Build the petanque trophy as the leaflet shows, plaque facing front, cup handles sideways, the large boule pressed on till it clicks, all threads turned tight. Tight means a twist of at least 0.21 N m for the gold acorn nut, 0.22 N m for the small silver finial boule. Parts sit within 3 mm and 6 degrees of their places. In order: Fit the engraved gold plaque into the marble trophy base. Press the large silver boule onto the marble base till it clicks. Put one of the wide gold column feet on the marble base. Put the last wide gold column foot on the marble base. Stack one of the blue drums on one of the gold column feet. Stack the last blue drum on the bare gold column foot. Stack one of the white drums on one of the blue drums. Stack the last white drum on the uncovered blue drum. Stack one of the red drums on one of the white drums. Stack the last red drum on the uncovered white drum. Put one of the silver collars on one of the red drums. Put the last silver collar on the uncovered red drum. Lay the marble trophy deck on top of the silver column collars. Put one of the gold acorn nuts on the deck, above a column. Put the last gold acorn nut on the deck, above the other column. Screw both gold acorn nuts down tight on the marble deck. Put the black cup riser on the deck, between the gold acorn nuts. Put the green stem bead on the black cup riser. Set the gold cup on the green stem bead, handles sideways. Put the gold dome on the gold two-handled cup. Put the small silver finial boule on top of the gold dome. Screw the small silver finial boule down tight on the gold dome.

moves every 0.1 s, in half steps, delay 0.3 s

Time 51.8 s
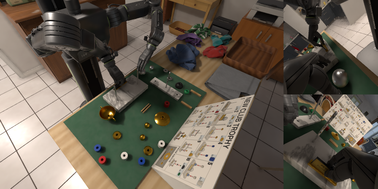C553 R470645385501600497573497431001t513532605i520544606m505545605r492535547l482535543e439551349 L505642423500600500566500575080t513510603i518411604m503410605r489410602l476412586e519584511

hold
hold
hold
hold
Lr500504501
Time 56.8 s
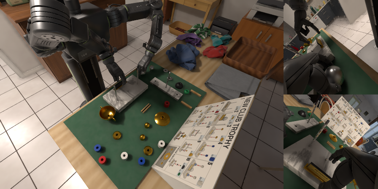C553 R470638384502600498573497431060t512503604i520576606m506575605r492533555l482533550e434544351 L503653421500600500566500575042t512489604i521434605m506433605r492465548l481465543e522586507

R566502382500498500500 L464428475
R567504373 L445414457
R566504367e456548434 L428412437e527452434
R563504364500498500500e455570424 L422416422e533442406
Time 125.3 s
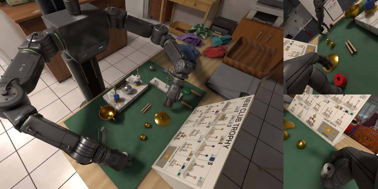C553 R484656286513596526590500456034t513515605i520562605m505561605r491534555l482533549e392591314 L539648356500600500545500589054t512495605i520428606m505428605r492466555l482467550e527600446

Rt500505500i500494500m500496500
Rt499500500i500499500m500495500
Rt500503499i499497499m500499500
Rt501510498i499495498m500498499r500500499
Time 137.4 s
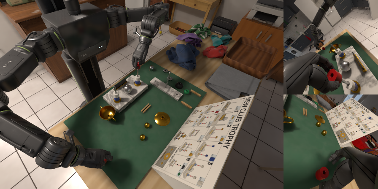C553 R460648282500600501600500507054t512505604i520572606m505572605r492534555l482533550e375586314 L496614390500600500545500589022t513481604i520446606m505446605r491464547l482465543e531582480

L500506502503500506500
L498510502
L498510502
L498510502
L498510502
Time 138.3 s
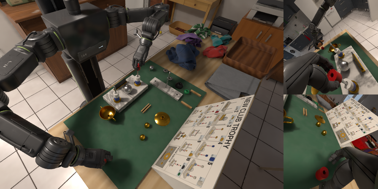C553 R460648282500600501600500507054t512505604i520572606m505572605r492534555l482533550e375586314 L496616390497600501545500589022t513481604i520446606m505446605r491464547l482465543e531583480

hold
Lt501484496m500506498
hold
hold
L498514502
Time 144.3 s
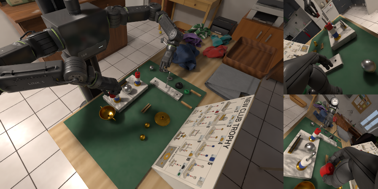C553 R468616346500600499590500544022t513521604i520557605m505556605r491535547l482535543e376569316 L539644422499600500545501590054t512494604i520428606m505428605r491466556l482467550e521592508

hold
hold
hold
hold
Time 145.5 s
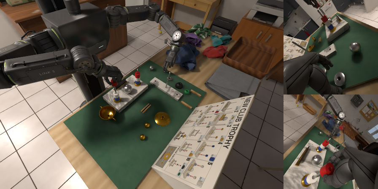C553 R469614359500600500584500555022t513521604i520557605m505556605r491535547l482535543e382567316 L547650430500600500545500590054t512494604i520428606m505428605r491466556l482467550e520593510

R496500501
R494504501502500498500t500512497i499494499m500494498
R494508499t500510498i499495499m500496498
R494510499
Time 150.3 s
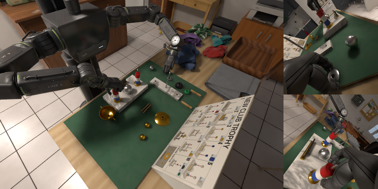C553 R468631358501600501584499555042t512512605i520566605m505566605r492534555l482533550e382573315 L546658430500600499545501590028t513483605i520442606m505443605r491466551l482467546e520595509

R520474467500510500500 L458420463
R538494438500518500500 L445408451m500506498l500499499
R555510415500524500500e526504498 L435402443r500499499l500499499
R566526398500528500500e538506499 L428400437t500487497i499506498
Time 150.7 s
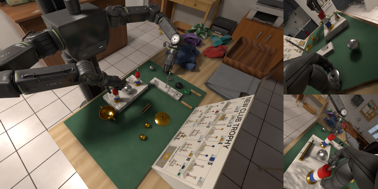C553 R469627358501600500584499555042t512512605i520566605m505566605r492534555l482533550e382572315 L545654429500600499545500590028t513483605i520442606m505443605r492466549l482467544e520594510

R573538391500530500500 L422402434t500485497i499507498m500507498r500499499
R577548388498532500500 L418404433t501483496i499508498m500508497l500499500e523478462
R579554390498534500500 L416408433e525476452
R577560390498536498500 L411414432e526474444
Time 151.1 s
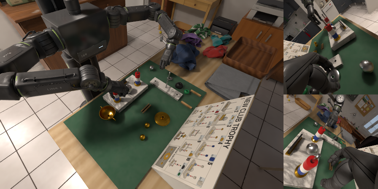C553 R476628347500600501589499545042t512512605i520566605m505566605r492534555l482533550e385573315 L536640420501600500544500590028t513484605i520442606m505443605r492465547l482465543e521592509

R578562392498536498500 L407420430
R576564392498534498500 L403428429
R572560397496532499500 L399436428
R562552410496528499500 L395454428
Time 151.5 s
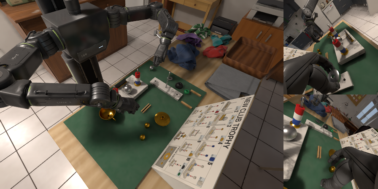C553 R488635330499600501596500529042t512512605i520566605m505566605r492534555l482533550e394576315 L524625410501600500544500590028t512483604i520442606m505443605r492464547l481465543e524588502

R548540428496522499500 L395472432
R530526455498516498500 L409494444e516484425
Re521510507 L430510460
L454514478
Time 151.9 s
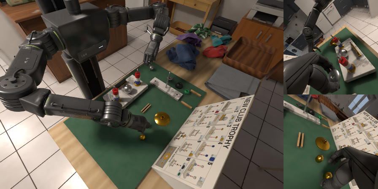C553 R500645314499600501599500513042t512512605i520566605m505566605r492534555l482533550e406583316 L509615398501600500544500590028t512483604i520442606m505443605r492464547l481465543e529585490

R500500498 L477510491
Lt501486497i499506498m500507497
Lt501489498i499505499m500506498
hold
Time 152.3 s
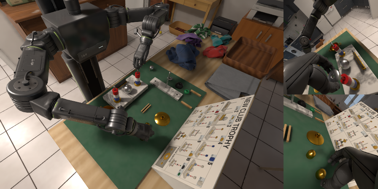C553 R504648308500600501600500506042t512512605i520566605m505566605r492534555l482533550e410585317 L497615390501600500544500590028t512483604i520442606m505443605r492464547l481465543e531583480

hold
hold
hold
L498500502
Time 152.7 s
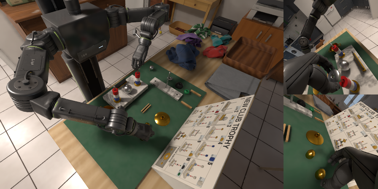C553 R504648308500600500600500506042t512512605i520566605m505566605r492534555l482533550e410585317 L496616390500600500544500590028t513483604i520442606m505443605r492464547l481465543e531583480

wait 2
Ri500501500
Rt500495501i498507501m499491496
Rt500487501i496515501m499478483
Rt500481499i495519499m500473468
Rt501484497i495514497m500482465
Rm501492476
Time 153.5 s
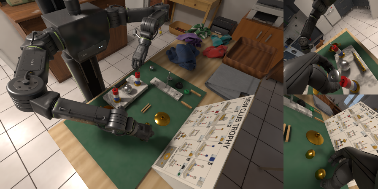C553 R504648308500600500600500506044t512509605i519571606m505561603r492534555l482533550e410585317 L496616390500600499544500590028t513483605i520442606m505443605r492464547l481465543e531583480

Ri498503499
Rm500499496
hold
hold
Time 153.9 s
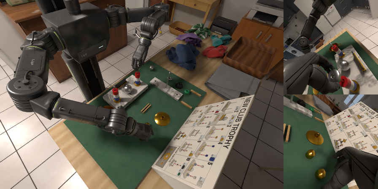C553 R504648308500600500600500506059t513491603i513588604m505537565r492534555l482533550e410585317 L496616390500600499544500590028t513483605i520442606m505443605r492464547l481465543e531583480

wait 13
Rt500512502i500495502 L498500502
Rt500517502i500490502 L500504502
Rt500510501i500489501 L500510502
Rt500505500i500489500 L500512502
Rt499503500i500497500 L498514502
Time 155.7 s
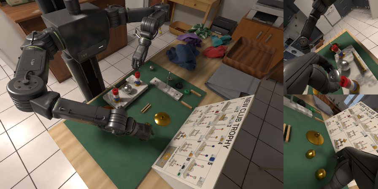C553 R504648308500600500600500506057t513492603i513588604m505536562r492534555l482533550e410585317 L496616390500600499544500590028t513483605i520442606m505443605r492464547l481465543e531583480

Rt500506500i500498500 L498514502
Rt500501500 L498514502
Rt500501500 L498514500
Rt500507500i500492500m500500498r500500499l500500499 L498514500
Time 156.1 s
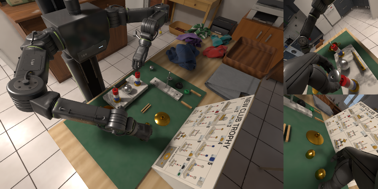C553 R504648308500600500600500506038t513504605i513575606m505536562r492534555l482533550e410585317 L496618390500600499544500590028t513483605i520442606m505443605r492464547l481465543e531584480

Rt500501500i500498500m500501500r500499500l500499500 L498514500
Rt500504500i500495500 L498514502t500489498m500507497
Rt500496500i500502500m500500501 L498514502
Rt500497500 L498514502
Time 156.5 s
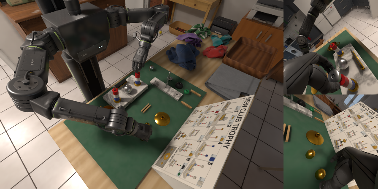C553 R504648308500600500600500506033t513508605i513572606m505536562r492534555l482533550e410585317 L496620390500600499544500590028t513483605i520442606m505443605r492464547l481465543e531585481

Rl500501500 L498514500
L498514500
L498514500
L498514500
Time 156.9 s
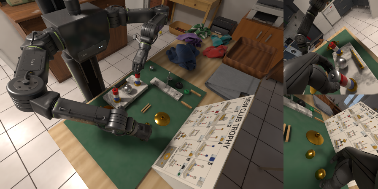C553 R504648308500600500600500506033t513508605i513571606m505537562r492533555l482532550e410585317 L496623390500600500545500590028t512484605i520442606m505443605r492464547l481465543e531586481

L498514502
L498512502
hold
hold
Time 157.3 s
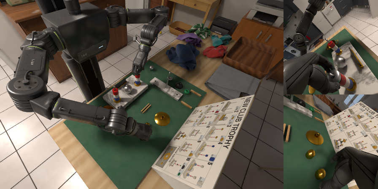C553 R504648308500600500600500506034t513507605i513571606m505537562r492533555l482533550e410585317 L496625390500600500545500590028t512484605i520442606m505443605r492464547l481465543e531587481

hold
Lt500490498i500504499m500505498
Lt500496500i500501500m500502500
Lt500501500i500499500m500499500
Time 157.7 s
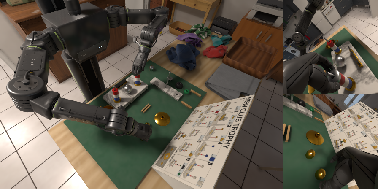C553 R504648308500600500600500506034t513507605i513571606m505537562r492533555l482533550e410585317 L496627390500600499544500590028t512484604i520442606m505443605r492464547l481465543e531588481

Lt500501500i500499500m500499500
Lt500502500i500498500m500498500
Lt500502500i500497500m500498500
Lt500505500i500494500m500494500r500500501l500500501
Lt500509500i500488500m500489500r500500503l501502502
Li500489500m500489501r500501503l501503503
Lt500504499m500492500r500502505l500501503
Lt500501500r500501504l500501503
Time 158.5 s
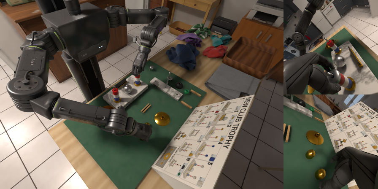C553 R504648308500600500600500506034t513507605i513571606m505537562r492533555l482533550e410585317 L496627390500600499544500590037t512488605i520438606m506439605r492464547l481465543e531588481

hold
L498496500r500500502l500500501
L500482500r500500502l501500501
L504466499l501500501
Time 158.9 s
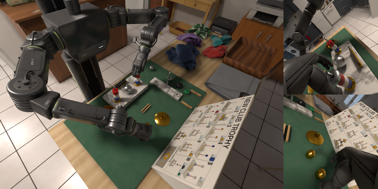C553 R504648308500600500600500506034t513507605i513571606m505537562r492533555l482533550e410585317 L496627390500600499544500590054t512494604i520427606m506428605r492466552l482467547e531588481

L522460497l500500501
L548462493l500500501
L583476498l500500501
L610488509
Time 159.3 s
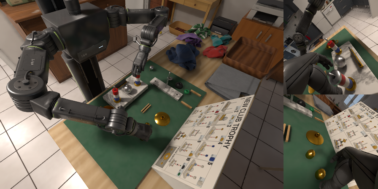C553 R504648308500600500600500506034t513507605i513571606m505537562r492533555l482533550e410585317 L497625390500600500544500590055t512495605i520427606m506427605r492466555l482467548e531587481

L622512531
L621534554e488516558
L611558571e483520565
L602574578e481520565
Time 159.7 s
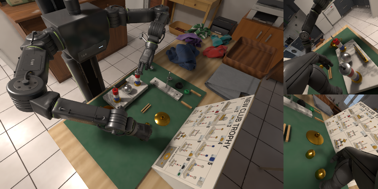C553 R504648308500600500600500506034t513507605i513571606m505537562r492533555l482533550e410585317 L507620390500600500545500589055t512495605i520427606m506427605r492466555l482467550e531586482

L600586577
L601592568502500500500
L603594556
L603592544
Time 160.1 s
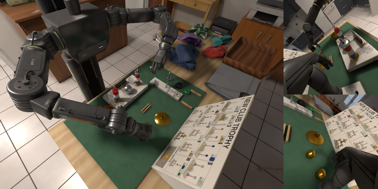C553 R504648308500600500600500506034t513507605i513571606m505537562r492533555l482533550e410585317 L525627399500600499545501589055t512495605i520427606m506427605r492466555l482467550e528589492

L594578533
L578562521
L552540513
hold
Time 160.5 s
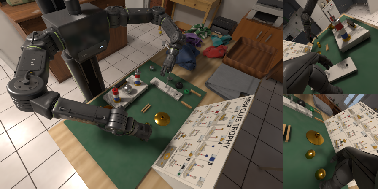C553 R504648308500600500600500506034t513507605i513571606m505537562r492533555l482533550e410585317 L541642408499600500545501589055t512495605i520427606m506427605r492466555l482467550e526594496

hold
hold
hold
hold
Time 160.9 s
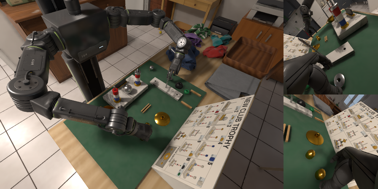C553 R504648308500600500600500506034t513507605i513571606m505537562r492533555l482533550e410585317 L551650411499600500545501589055t512495605i520427606m506427605r492466555l482467550e527597494

hold
hold
L498498498
hold
L498498498
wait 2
L496512501t501496500i500503500m500505501
L496526501m500505501
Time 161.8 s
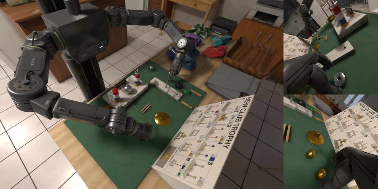C553 R504648308500600500600500506034t513507605i513571606m505537562r492533555l482533550e410585317 L552650411500600500545500589055t512495605i520427606m506427605r492466555l482467550e527597494

L496538501i500503500m500505500
L496540501t500496500i500504500m500506500
L498532500t500496500i500504500m500506500
L498522500t500496500i500504500m500506500
Lt500496500i500506500m500506500
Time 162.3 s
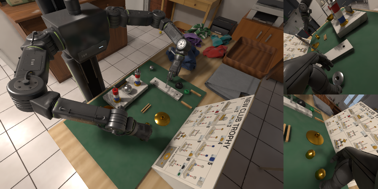C553 R504648308500600500600500506034t513507605i513571606m505537562r492533555l482533550e410585317 L551653411500600500545500589048t513491605i520430606m506432606r492466555l482467550e527598493

Lt500496500i500506500m500506500
Lt500496500i500507500m500506500
Lt500495500i500507500m500506500
L498500502t500500499i500507499m500501499
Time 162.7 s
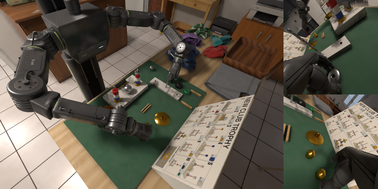C553 R504648308500600500600500506034t513507605i513571606m505537562r492533555l482533550e410585317 L551658411499600500545500589037t513487605i520435606m506439606r492466555l482467550e527600493

Lt500498499i500503499m500503499
Lt500491499i499503499m500505498
Lt501485498i499504499m500506498r500500497l500500498
Li499505499l501500498
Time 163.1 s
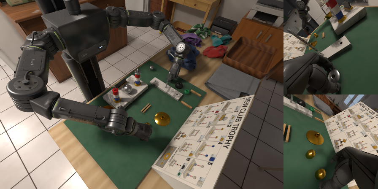C553 R504648308500600500600500506034t513507605i513571606m505537562r492533555l482533550e410585317 L551658410500600500545500589030t513486605i520443606m506443606r492466555l482467550e527600493

Lm499506498
Lr500500498l501499498
Lt501488498r500500498
hold
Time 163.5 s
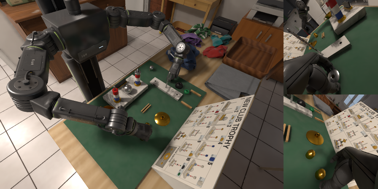C553 R504648308500600500600500506034t513507605i513571606m505537562r492533555l482533550e410585317 L551658411500600500545500589029t513485605i520443605m506443605r492466553l482467548e527600493

Lr500500498l500500498
L498494500
L496474499
L490446497r500499498l500499498
L475414493e501466510
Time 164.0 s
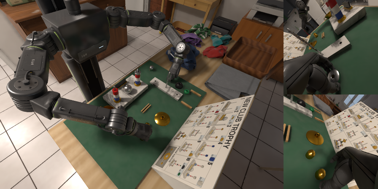C553 R504648308500600500600500506034t513507605i513571606m505537562r492533555l482533550e410585317 L551658411500600500545500589029t513484605i520443605m505443605r492466550l483466545e527600493

L458394488
L438384478
L423388473t501485497i499507498m500507498r499499499l500499500
L410396464t501484497m500508498
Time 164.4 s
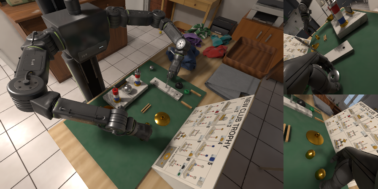C553 R504648308500600500600500506034t513507605i513571606m505537562r492533555l482533550e410585317 L550650410500600500545500589029t513484605i520443605m505443605r492465548l482466543e527598494

L401404458t501483496i499508498
L394414450m500508497
L389422447e515474462
L385432442m500509497e514470454
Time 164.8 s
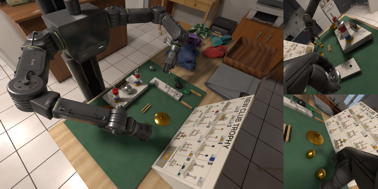C553 R504648308500600500600500506034t513507605i513571606m505537562r492533555l482533550e410585317 L538633406500600500545500590028t513484605i520443605m505443606r491464547l482465543e527592495

L382438438
L382446434
L381454432
L381462428
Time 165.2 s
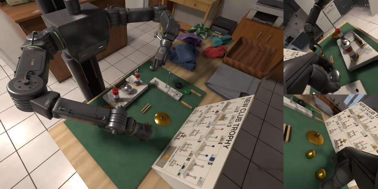C553 R504648308500600500600500506034t513507605i513571606m505537562r492533555l482533550e410585317 L522621397500600500545500590028t513484604i520443605m505443606r491464547l482465543e529588491

L378468426
L380474422t501486497i499507498m500508497e500466387
L380480420t501485497
L381488416t501484497i499508498m500509497
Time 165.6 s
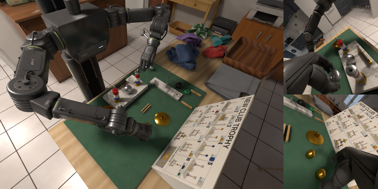C553 R504648308500600500600500506034t513507605i513571606m505537562r492533555l482533550e410585317 L504614386500600501545499590028t513484604i520443605m505443606r491464547l482465543e531583479

L383496416
L389506415
L395514418
L413522432e466494402
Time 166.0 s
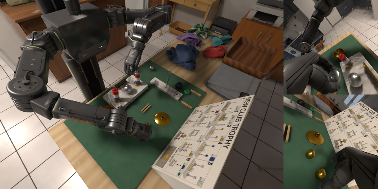C553 R504648308500600500600500506034t513507605i513571606m505537562r492533555l482533550e410585317 L486611373500600501545499589028t513484604i521444605m506443606r491464547l482465543e531578461

L434528447
L461522469
L482514484
hold
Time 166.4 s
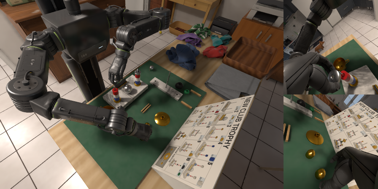C553 R504648308500600500600500506034t513507605i513571606m505537562r492533555l482533550e410585317 L470614360500600501545499589028t513484605i521444605m506444606r491464547l482465543e526576442

Lt501488498i499505499m499506498
hold
hold
hold
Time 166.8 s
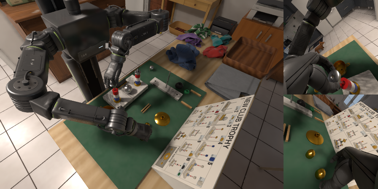C553 R504648308500600500600500506034t513507605i513571606m505537562r492533555l482533550e410585317 L467616357500600500545500590028t513484605i521444605m506443606r491464547l482465543e524576437

hold
L501500506
hold
hold
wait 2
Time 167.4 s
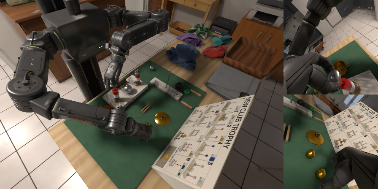C553 R504648308500600500600500506034t513507605i513571606m505537562r492533555l482533550e410585317 L467616357500600500545500589028t513484605i521443605m505443606r491464547l482465543e524577437

L501500504
L505502505
L505506507
L505510505
L503512506
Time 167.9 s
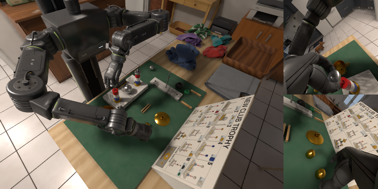C553 R504648308500600500600500506034t513507605i513571606m505537562r492533555l482533550e410585317 L467616358500600500545500589028t513484605i521443605m505443606r491464547l482465543e524577437

L501514504
L500514502
L498514502
L498514502
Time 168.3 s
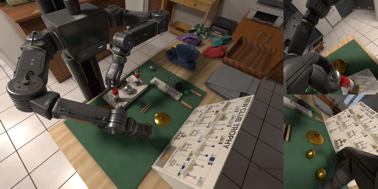C553 R504648308500600500600500506034t513507605i513571606m505537562r492533555l482533550e410585317 L468618358500600500545500589028t513484605i521443605m505443606r491464547l482465543e525578438

L498514502
L500514502
L500514502
L499514504
